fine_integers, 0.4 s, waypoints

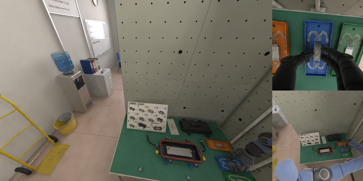R 511 -719 27, -1 0 -100, -100 -3 1, 20, tips 0 -22 177, 15 21 178, -15 20 178. Base. Camera 142 1 926, 81 12 -57, 14 -99 -1
51122,-71908,2739,22541,-21788,-11,2020,0,-2223,17651,1517,2055,17829,-1517,2040,17796,0,0,0

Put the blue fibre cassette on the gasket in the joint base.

51140,-71888,2737,22550,-21800,16,1488,0,-2290,17724,1517,1463,17830,-1517,1590,17796,1,-1,2
